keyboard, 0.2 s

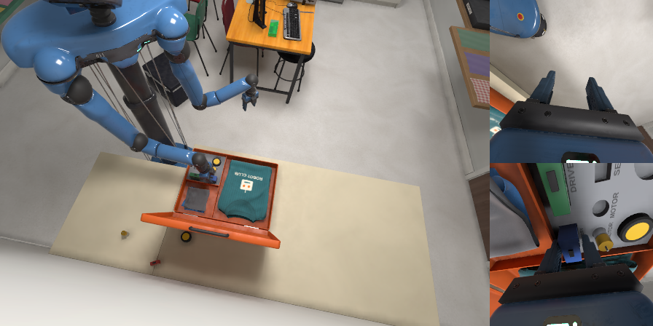R -131 1323 530, 20 98 -4, 18 0 98, 41. L 94 1226 995, 0 100 0, 83 0 56, 60. Base. Camera 1377, 5 90 43, 100 -5 0

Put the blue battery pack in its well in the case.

R> r12 w1
